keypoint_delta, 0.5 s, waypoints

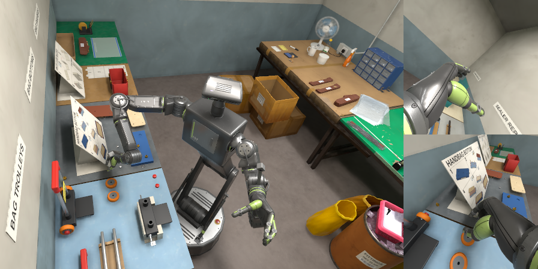R -334 1166 870, -48 85 -22, -40 0 92, 16, tips 15 25 125, 15 69 126, 7 43 74, -9 40 66, -21 39 60. L 263 741 376, -71 -8 -70, -70 22 68, 96, tips 15 12 123, 21 -106 124, 4 -106 125, -13 -107 122, -28 -104 102. Base. Camera 1332, 10 70 71, 99 -15 0

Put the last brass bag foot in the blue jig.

R500500500500500500500500500t500499500i500500500m500500500r500500500l500500500 L500500500499500500499500501 B537535481
